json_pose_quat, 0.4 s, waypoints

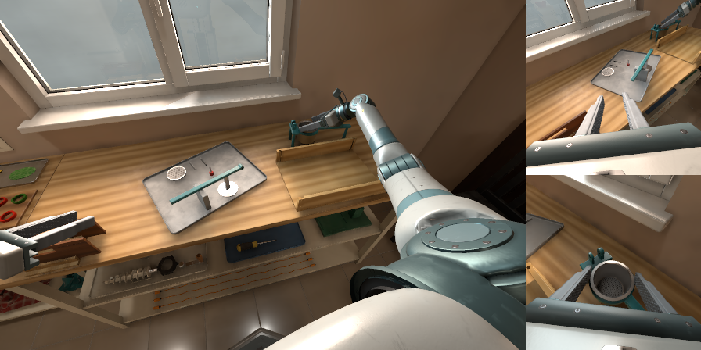R 766 -644 107, 73 28 -63, 36 -93 0, 97. L 575 208 228, 57 -58 -58, -71 -70 0, 42. Base. Camera 124 -40 675, 59 -33 -73, -49 -87 0
{"right": {"position": [0.766, -0.644, 0.107], "rotation": [0.078, -0.887, -0.163, -0.425], "gripper": 0.097}, "left": {"position": [0.575, 0.208, 0.228], "rotation": [0.177, 0.818, -0.344, 0.425], "gripper": 0.042}, "base": [0.000, 0.000, 0.000]}

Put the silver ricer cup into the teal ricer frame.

{"right": {"position": [0.766, -0.643, 0.105], "rotation": [0.078, -0.887, -0.163, -0.424], "gripper": 0.108}, "left": {"position": [0.575, 0.207, 0.228]}}
